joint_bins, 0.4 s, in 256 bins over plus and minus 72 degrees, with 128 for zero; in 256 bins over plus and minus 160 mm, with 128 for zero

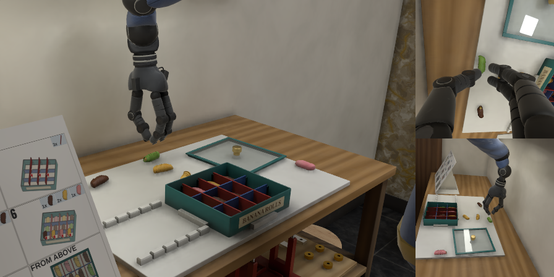R joints 103 10 -131 67 -64 32 -43, 917 -103 85, -14 -2 -99, -98 -15 14, 13, tips 0 -18 177, 15 17 178, -15 17 178. Torso joints 665. Base. Camera -30 718 533, 63 -69 -34, -72 -69 5

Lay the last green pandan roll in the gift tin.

127 128 129 127 128 127 127 20 128 129 128 128 128 128 128 128 128 128 128 128 128
